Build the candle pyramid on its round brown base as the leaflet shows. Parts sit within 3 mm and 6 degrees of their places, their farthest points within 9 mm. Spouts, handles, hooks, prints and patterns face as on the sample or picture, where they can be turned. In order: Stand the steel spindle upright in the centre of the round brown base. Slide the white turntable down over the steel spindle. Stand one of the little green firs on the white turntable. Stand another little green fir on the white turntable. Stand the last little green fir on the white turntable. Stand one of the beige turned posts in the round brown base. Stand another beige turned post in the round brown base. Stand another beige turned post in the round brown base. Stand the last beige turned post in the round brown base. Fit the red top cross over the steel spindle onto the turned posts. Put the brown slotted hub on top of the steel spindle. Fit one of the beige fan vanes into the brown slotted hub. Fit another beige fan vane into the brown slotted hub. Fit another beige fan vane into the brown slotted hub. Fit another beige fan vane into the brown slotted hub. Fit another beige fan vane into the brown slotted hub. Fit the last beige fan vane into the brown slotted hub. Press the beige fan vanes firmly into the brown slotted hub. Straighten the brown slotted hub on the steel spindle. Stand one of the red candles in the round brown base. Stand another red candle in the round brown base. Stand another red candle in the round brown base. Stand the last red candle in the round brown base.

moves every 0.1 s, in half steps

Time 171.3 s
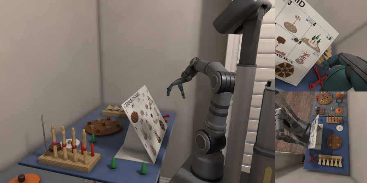C514 R555575532500600500418500557081t513490603i518589604m503590605e584537443

R499500502
R499498502
R499490502e500490500
R499480502e500478500
R499468502e500466500
R500458500e500458500
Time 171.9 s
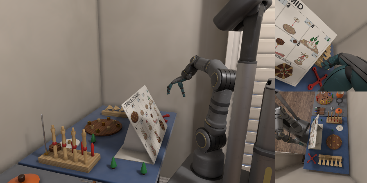C514 R555572532500600500418500557081t513490603i518589604m503590605e584534443

R500448500e500454500
R499440502e499452502
R499442502e499452502
R499448502e499452502
R499454502e500452500
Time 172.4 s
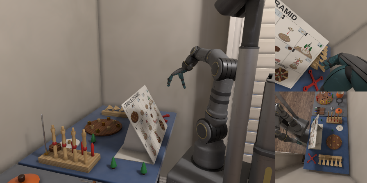C514 R555559532500600500418500557081t513490603i518589604m503590605e584523443

R499454502e500452500
R499452502e500452500
R499452502e500452500
R499450502e500452500
R499452502e500452500
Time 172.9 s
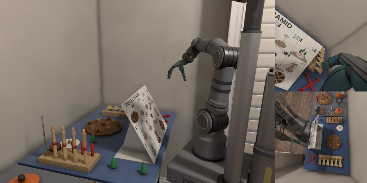C514 R555548532500600500418500557081t513490603i518589604m503590605e584512443

R499454502e500452500
R499454502e500452500
R499454502e500452500
R499452502e500452500
R499452502e500452500
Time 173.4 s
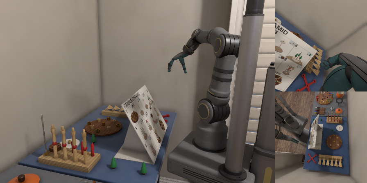C514 R555538532500600500418500557081t513490603i518589604m503590605e584501443

R499450502e500452500
R500452500e500452500
R500454500e500452500
R499452502e500452500
R499454502e502452501
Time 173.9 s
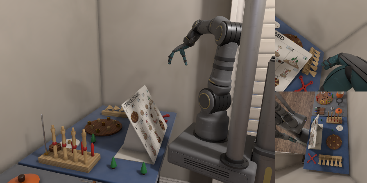C514 R555527532500600500418500557081t513490603i518589604m503590605e584490443

R499454502e502452501
R499456502e500452500
R499458502e500452500
R499468502e500456500
R499480502e500472500
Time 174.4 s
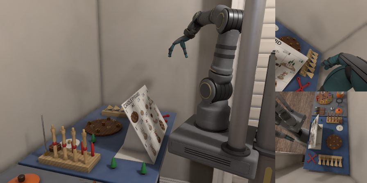C514 R555517532500600500418500557081t513490603i518589604m503590605e584479443

hold
hold
hold
R482496497
R463492492
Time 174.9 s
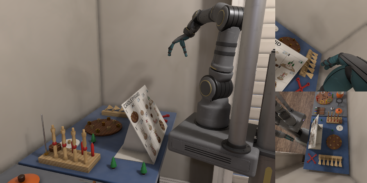C514 R553516532500600500418500557081t513490603i518589604m503590605e584478442

R438488485
R422486483
R418486482
R425486482
R443490486
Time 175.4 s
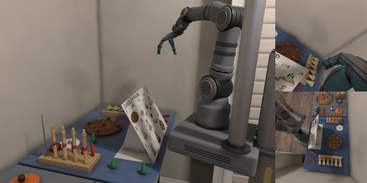C514 R537513528500600500418500557081t513490603i518589604m503590605e583478442

R462494491
R480496497
hold
hold
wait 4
R499500504
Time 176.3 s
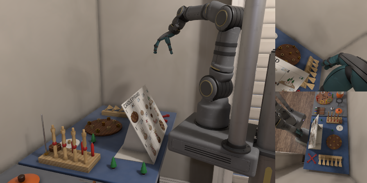C514 R533512527500600500418500557081t513490603i518589604m503590605e583478442

hold
hold
hold
hold
B501498504
B505491517
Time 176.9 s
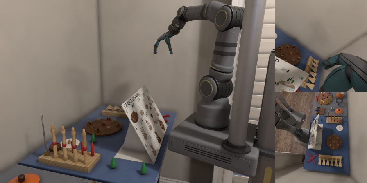C514 R533512527500600500417500556081t513490603i518589604m503590605e583478442

B511483535
B516475551
B520470561
B521468565
B520469563
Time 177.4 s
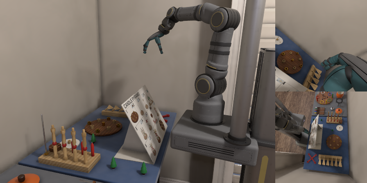C514 R518512531500600500408500540081t513490603i518589604m503590605e582478456

B518473555
B514479542
B508488525
B505494509
B510491500
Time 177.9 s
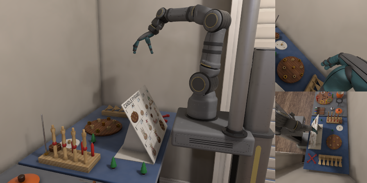C514 R506512532500600500404500528081t513490603i518589604m503590605e580478467

B522481498
B533471499
B539466500
R498500504 B540465500
B537468500
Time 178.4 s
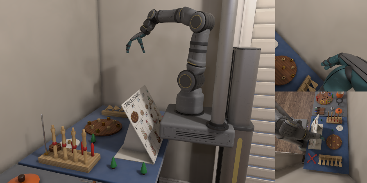C514 R495512551500600500404500528081t513490603i518589604m503590605e568478485

B529475500
B517485500
hold
hold
hold
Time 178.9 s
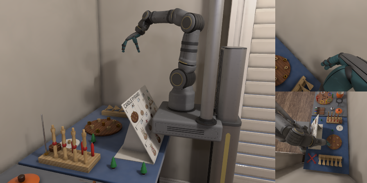C514 R489512559500600500404500528081t513490603i518589604m503590605e562478494

hold
hold
hold
Ri498500500m500490501
Ri497500500m500463490
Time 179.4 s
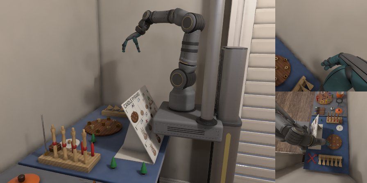C514 R489512559500600500404500528081t513490603i517589604m503584606e563478494

Ri496500500m501450470
Ri497500500m502461461
Ri498500500m502482469
hold
Rm500498494
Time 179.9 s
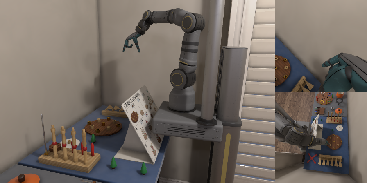C514 R489512559500600500404500528061t513490603i513589604m505537566e563478494

Rm500499496
R491504494t500505501i500495501m500500497
R475512478500498500500t500509500i499490499
R452522458500496500500t500511496i500489495
R427532436500492500500t500513489i500488488
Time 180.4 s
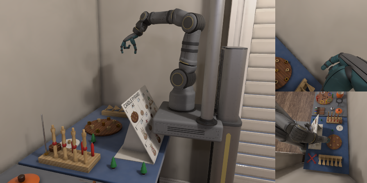C514 R484515554500600500404500527044t513500602i513577602m505537562e563478494

R409538419498490501500t500512487i500489488
R399544409498488501500t500511490i500490492
R396546404498486501500t501511495i501490497
R396546404498484501500t501510498i501491499
R396546404497482502500t501511499i501495499
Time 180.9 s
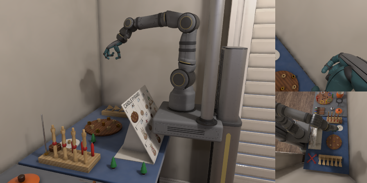C514 R461525533500600499401500516019t514517591i514561592m505537562e558477496

R398546403497480502500i501495500
R399548401497480502500t499499500i500498500
R399548401497480502500t500501499i501492498m500500498
R401548400499482503500t500497500i500498500m499500500
R401548400499482503500t501502500m500500501
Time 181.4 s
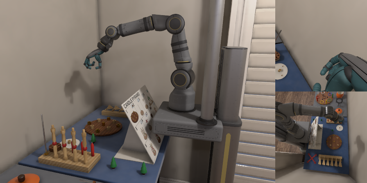C514 R438536510500600498400500501013t514521590i515555591m505537561e544478503

R402548398499482503500t501504499i501496499m500500501
R404548398498484504500t500501500i500500501
R406550397501484504500t500502500i500498500
R408550396502486506500t500500501i499503501
R409552395502486506500
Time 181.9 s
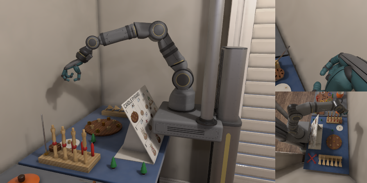C514 R417547486498600498401497489010t514523590i515555592m505537562e522486504

R414554394502486506500
R417556392501488504500
R420558390501490504500
R432560392501490504500
R448564402501492504500
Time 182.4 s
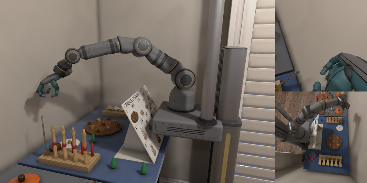C514 R399560461496600498402495479011t514523591i514556592m505537562e503505493

R467562423501494504500
R486552454501496504500
R497536481
hold
R500506500500498500500
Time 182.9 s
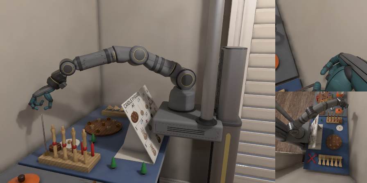C514 R396570452494600498403493477011t514523591i514556592m505537562e498514487

hold
R499498503
hold
R498502508497502499500
R493516514493502497500
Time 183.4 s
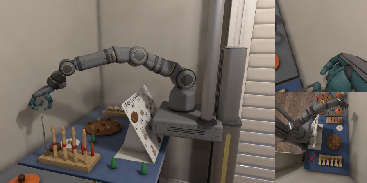C514 R396570452494600497403494477011t514523591i514556592m505537562e498515487

R489530519492502496500
R488540515
R493540507
R498534501
R501524502
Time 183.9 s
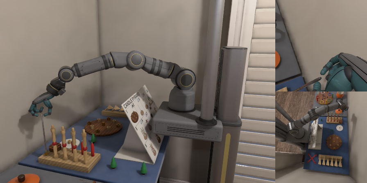C514 R394578454496600495403495478011t514523591i514556592m505537562e495520489

R501512502
hold
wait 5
R503496501
hold
R501498502
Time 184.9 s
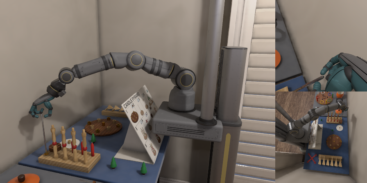C514 R394579454496600495403495478011t514523591i514556592m505537562e495520488

hold
hold
Rt500502500i500498500
R501498502t500505500i501495500
hold
Ri501495500
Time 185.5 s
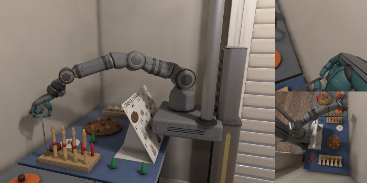C514 R394579454496600495403495478005t514527591i515553592m505537562e495520488

Ri500495500
R501498502i500495500
Rt500501500i500495500
Rt500503500i501495500
Rt500504500i501495500
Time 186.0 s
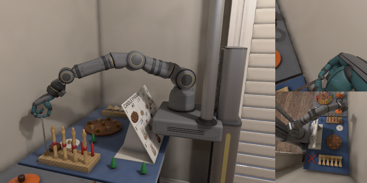C514 R394579454496600495403495478000t515529591i516546592m505537562e495520488

Rt500500499i500499499
Rt500502498i500498498
Rt501504497i501496497m500500497
hold
Ri501495498
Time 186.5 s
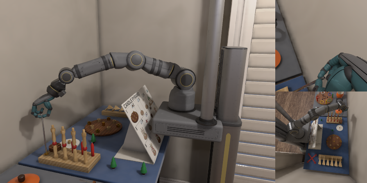C514 R394579454496600495403495478000t515530590i516545592m505537560e495520488

Rm500500497
Rt500505498
Rm500500497
hold
Rt501505498m500500497
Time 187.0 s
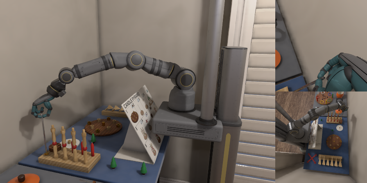C514 R394579454496600495403495478000t514530590i516544592m505537556e495520488

hold
R501496502
R499480503m500501498
R501462504
R505446511
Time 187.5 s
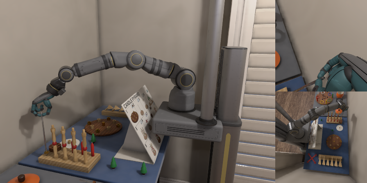C514 R394577454496600495403495478000t515530590i516544592m505538553e495520489

R509442520500504500500
R524442549500508500500
R538446578500514500500
R553454607500518500500
R560464621502524499500
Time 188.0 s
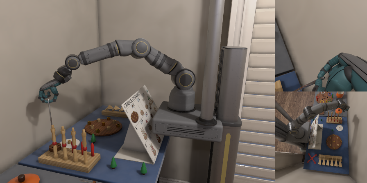C514 R400565466495600495401494485000t515530590i516544592m505538553e503504495

R560474628501526497500
R560480631501530497500
R560486631502530499500
R561490630502532499500
R568494628503532498500
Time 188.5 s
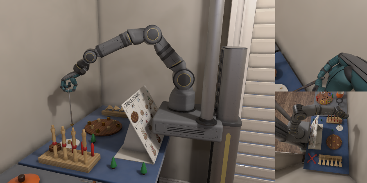C514 R414560496494600497400495508000t515530590i516544592m505538553e517490502

R572496625503534498500
R577498621503532501500
R582500618503532501500
R585506614503530501500
R587512610502526499500
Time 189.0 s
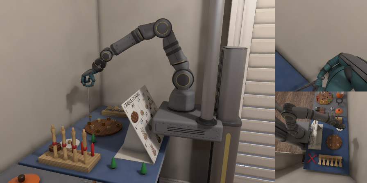C514 R432560523493600500406494532000t515530590i516544592m505538553e530482504

R580524600502522499500
R570532585502518499500
R548536560502512499500
R527532533502508499500
R510522515
